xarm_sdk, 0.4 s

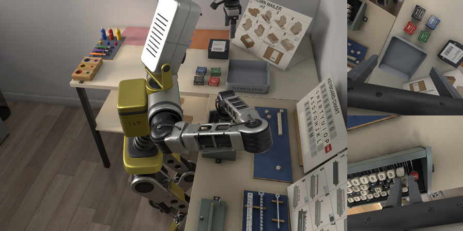R 285 -62 74, 0 0 -100, -27 -96 0, 14. L 388 392 316, 0 0 -100, 0 100 0, 110. Base. Camera 73 -932 1051, 1 73 -69, 99 -7 -7
right.set_servo_cartesian([284.9, -62.3, 74.2, 179.9, 0.1, -15.8])
right.set_gripper_position(107)
left.set_servo_cartesian([387.7, 391.9, 315.9, -180.0, 0.0, -180.0])
left.set_gripper_position(850)
base.move(0.0, 0.0, 0.0)

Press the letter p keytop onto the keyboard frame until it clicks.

right.set_servo_cartesian([282.6, -61.7, 70.3, 179.9, 0.1, -15.8])
right.set_gripper_position(0)
left.set_servo_cartesian([387.6, 392.0, 315.9, -180.0, 0.0, -179.9])
base.move(-0.1, 0.0, 0.0)
